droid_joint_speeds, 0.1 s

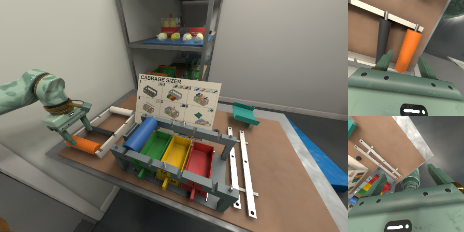R joints 151 58 -111 100 -112 135 -159, 453 -331 313, 0 0 -100, -50 -87 0, 110. L joints 114 95 -96 116 -127 117 -103, 377 479 109, 0 -1 -100, -99 -10 0, 68. Torso joints 235. Base. Head 18 39. Camera 192 27 460, 74 24 -63, 31 -95 0

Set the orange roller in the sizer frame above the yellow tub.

[0.01, 0.00, 0.01, 0.01, 0.00, 0.00, 0.01, 0.00, -0.06, 0.10, 0.01, -0.04, 0.02, -0.07, -0.38, 0.38, 0.000, 0.000, 0.000, 0.00, 0.00, 0.00]
